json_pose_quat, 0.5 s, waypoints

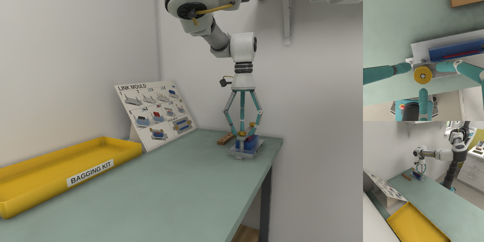R -31 -569 95, 0 1 -100, -90 43 0, 46, tips 0 -29 200, 25 15 200, -26 15 200. Base. Camera 626 -147 309, -64 -73 -22, -75 66 -4
{"arm": {"position": [-0.031, -0.569, 0.095], "rotation": [0.001, -0.534, 0.845, 0.003], "gripper": 0.046, "thumb": [0.000, -0.029, 0.200], "index": [0.025, 0.015, 0.200], "middle": [-0.026, 0.015, 0.200]}, "base": [0.000, 0.000, 0.000]}

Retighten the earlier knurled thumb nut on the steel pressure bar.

{"arm": {"position": [-0.030, -0.570, 0.092], "rotation": [0.001, -0.534, 0.845, -0.002], "gripper": 0.036, "thumb": [0.000, -0.024, 0.199], "index": [0.020, 0.012, 0.200], "middle": [-0.021, 0.013, 0.200]}, "base": [0.000, -0.001, 0.000]}
